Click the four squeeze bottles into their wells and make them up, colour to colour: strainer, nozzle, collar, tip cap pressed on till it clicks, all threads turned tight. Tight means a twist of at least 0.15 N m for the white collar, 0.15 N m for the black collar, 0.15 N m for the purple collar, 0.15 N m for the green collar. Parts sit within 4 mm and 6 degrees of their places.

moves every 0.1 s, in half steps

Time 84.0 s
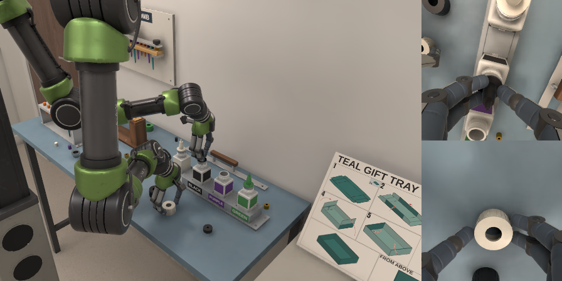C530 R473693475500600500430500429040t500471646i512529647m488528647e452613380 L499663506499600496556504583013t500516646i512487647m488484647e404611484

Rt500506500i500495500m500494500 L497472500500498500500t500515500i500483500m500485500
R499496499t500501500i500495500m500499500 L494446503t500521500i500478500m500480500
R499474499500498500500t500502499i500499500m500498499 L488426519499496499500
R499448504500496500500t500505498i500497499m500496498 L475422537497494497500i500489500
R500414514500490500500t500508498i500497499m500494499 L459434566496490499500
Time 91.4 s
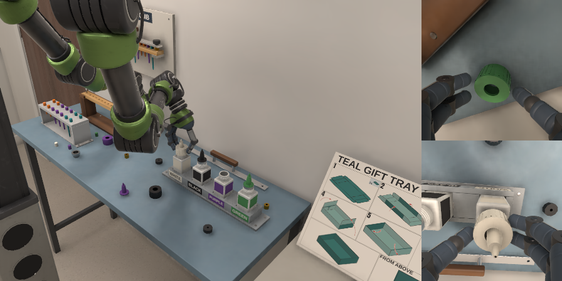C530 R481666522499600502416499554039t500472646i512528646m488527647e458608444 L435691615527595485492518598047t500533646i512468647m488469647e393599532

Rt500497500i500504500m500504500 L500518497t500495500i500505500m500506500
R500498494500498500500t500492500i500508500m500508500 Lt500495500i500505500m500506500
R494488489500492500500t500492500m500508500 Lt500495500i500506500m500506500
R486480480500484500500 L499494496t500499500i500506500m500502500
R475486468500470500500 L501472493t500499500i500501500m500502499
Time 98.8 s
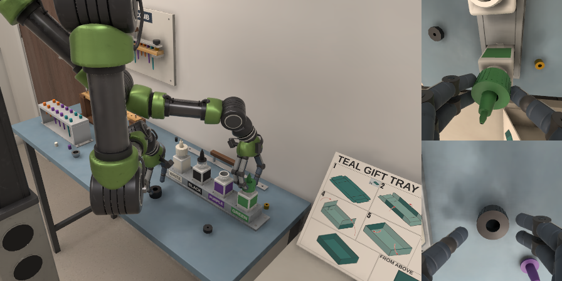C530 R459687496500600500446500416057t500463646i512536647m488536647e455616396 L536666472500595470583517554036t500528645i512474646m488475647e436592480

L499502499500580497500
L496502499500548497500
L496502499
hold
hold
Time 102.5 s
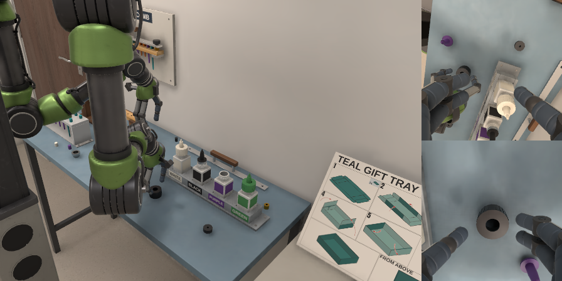C530 R459687496500600500446500416057t500463646i512536647m488536647e455616397 L453641525503600496548502588052t500535645i512466647m488466646e370616479

L382524572507476507500
L391524567506480506500
L416528552504486504500
L443532533
L471526516
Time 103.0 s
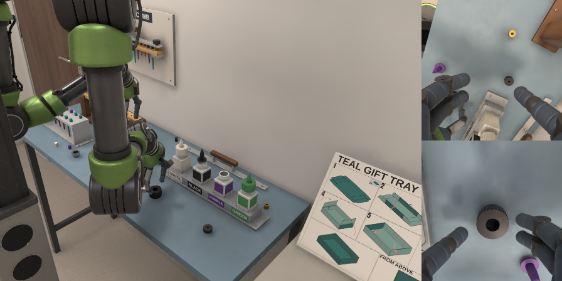C530 R459687496500600500446500416057t500463646i512536647m488536647e455616397 L433647538500600499536501593052t500535645i512466647m488466646e361615472

L487516504501498501500
hold
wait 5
L500498497
hold
hold
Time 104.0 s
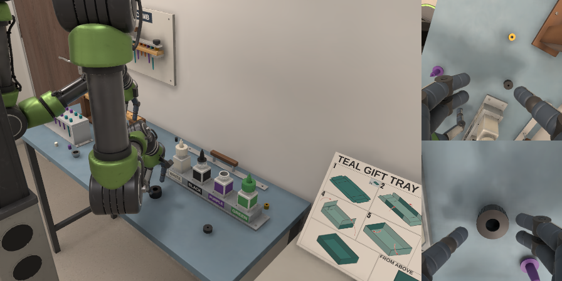C530 R459687496500600500446500416057t500463646i512536647m488536647e455616397 L432649539500600499535501593052t500535645i512466647m488466646e361615471

R500514497t500505500i500495500m500495500
R500528497 L500500497
R500536497t500505500i500495500m500495500
R500532497t500505500i500494500m500494500
R499520499t500505500i500494500m500494500
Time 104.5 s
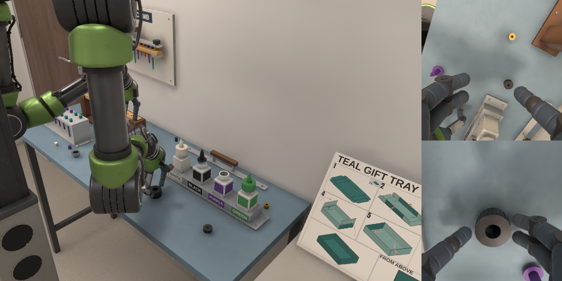C530 R459692496500600500446500416046t500468646i512531647m488531647e455616397 L432649538500600499536501593052t500535645i512466647m488466646e361615471

Rt500505500i500494500m500494500
R499504499t500505500i500494500m500494500
R499496499t500506500i500494500m500494500
R501470499t500502499i500498499m500498499
R503438500t500505498i500497498m500496498
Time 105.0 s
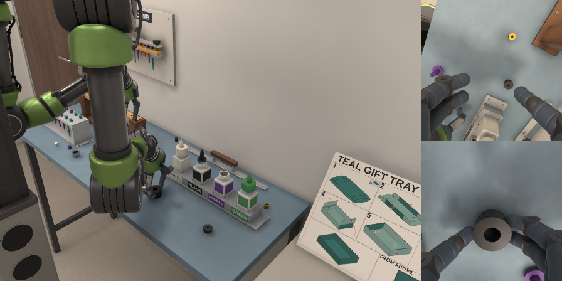C530 R459692496500600500446500416037t500472646i512526647m488526647e455616398 L432649538500600499535501593052t500535645i512466647m488466646e360615471

R510400501t500506498i500496498
R520374503500502500500t500507498m500495499
R535362507i500495499
R551362511
R572374517500502500500
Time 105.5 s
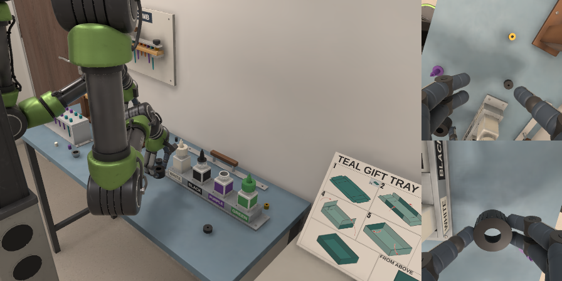C530 R464669497500600500445500416036t500473645i512526646m488526647e454616396 L432649538500600499535501593052t500535645i512466647m488466646e360615471

R592388523
R614408527
R625424529500502500500
R628438529
R623450528
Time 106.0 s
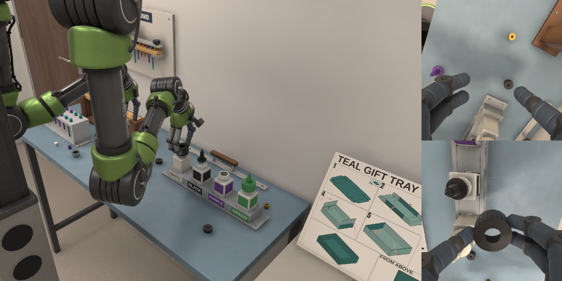C530 R485651503499600500444500417036t500473645i512526646m488526647e455616407 L432649538500600499535501593052t500535645i512466647m488466646e360615471

R598472520
R568494513
R535506507
hold
hold
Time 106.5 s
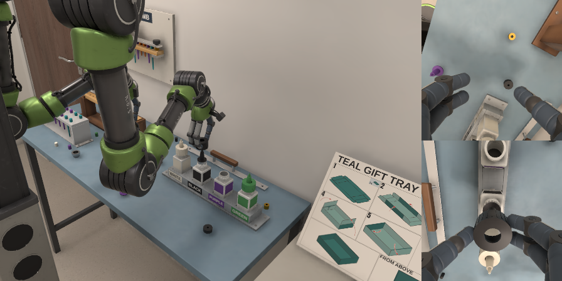C530 R498649506499600500444500417036t500473645i512526646m488526647e458616414 L432649539500600499535501593052t500535645i512466647m488466646e360615471

R500500497
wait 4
R500498497
hold
hold
R500518497499500501500 L484496502501490499500t500499500i500501500
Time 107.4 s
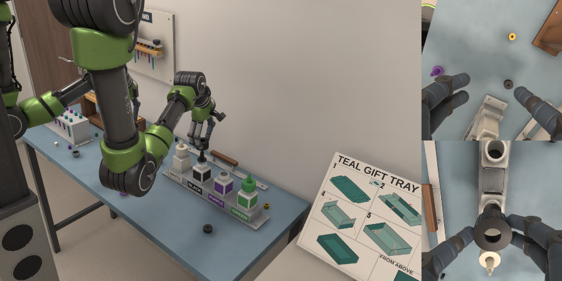C530 R499649506500600500444500417036t500473645i512526646m488526647e458616414 L432649538500600499535501593052t500535645i512466647m488466646e360615471

R501538496500500503500 L472496506501478499500t500496500i500503500m500503500
R501550496 L453506511500458500500t500497500
R499548496 L442520514500444500500i500502500m500502500
R499542499501500501500 L437530514501430501500t500495499i500505499m500504499
R497538497 L437536514501422501500t500499500i500501500m500501500
